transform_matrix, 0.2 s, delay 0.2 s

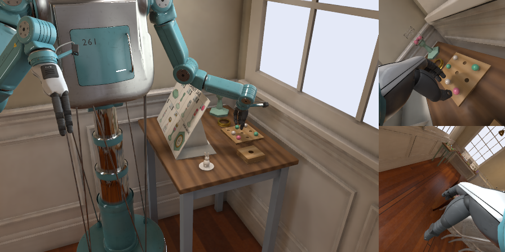R 433 -189 1212, 0 0 -100, 100 0 0, 96, tips 15 -12 123, 21 106 124, 4 106 125. L 130 600 881, -1 0 -100, 95 -32 -1, 37, tips 15 -21 124, 21 -73 125, 4 -73 125. Base. Camera 1203 -237 1559, -79 41 -46, 46 89 1
right matrix: 0.000 1.000 0.000 0.433 1.000 0.000 0.000 -0.189 0.000 0.000 -1.000 1.212; gripper: 0.096; thumb: 0.015 -0.012 0.123; index: 0.021 0.106 0.124; middle: 0.004 0.106 0.125
left matrix: 0.321 0.947 -0.006 0.130 0.947 -0.321 0.003 0.600 0.001 -0.007 -1.000 0.881; gripper: 0.037; thumb: 0.015 -0.021 0.124; index: 0.021 -0.073 0.125; middle: 0.004 -0.073 0.125
base: 0.000 0.000 0.000

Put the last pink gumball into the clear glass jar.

left matrix: 0.313 0.950 0.002 0.133 0.950 -0.313 0.003 0.599 0.003 0.001 -1.000 0.861
